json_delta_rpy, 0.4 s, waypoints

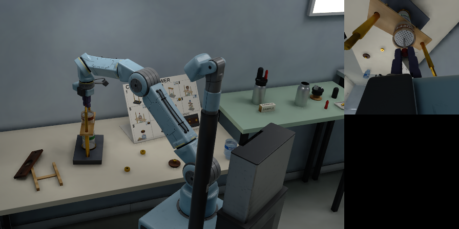R 689 24 263, 0 -1 -100, 100 0 0, 12. Base. Camera -628 1089 1159, 54 -69 -49, -76 -64 6

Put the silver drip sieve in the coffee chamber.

{"arm": {"position": {"x": -0.4, "y": -0.8, "z": -9.7}, "rotation": {"roll": 0.0, "pitch": -0.1, "yaw": -0.1}, "grip": 0.00}, "base": {"forward": -0.1, "left": -0.1, "turn_left": 0.0}}
